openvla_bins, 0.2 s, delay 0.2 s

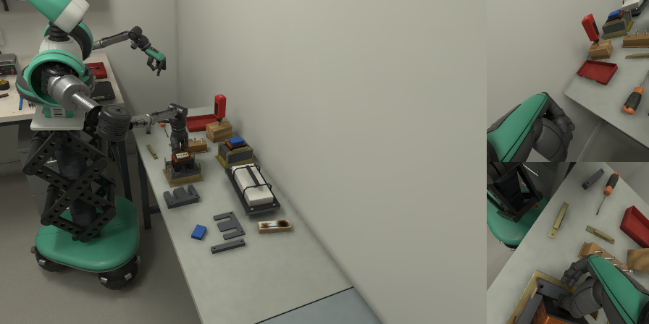R -282 -17 1589, 10 99 12, -25 -10 96, 18, tips 15 30 124, 24 63 126, 6 63 125, -10 40 66, -21 39 60. L -443 -461 1927, -8 80 60, -100 -8 -2, 0, tips 21 -44 81, 18 -47 124, 6 -44 75, -10 -40 66, -22 -39 59. Base. Camera 1005, 8 -80 -59

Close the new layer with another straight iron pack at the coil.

129 129 127 126 119 124 14 128 129 128 128 127 127 128 127 128 128 128 128 128 128 128 128 128 128 128 128 128 0 128 128 128 128 128 128 128 128 128 128 128 128 128 128 128 128 128 128
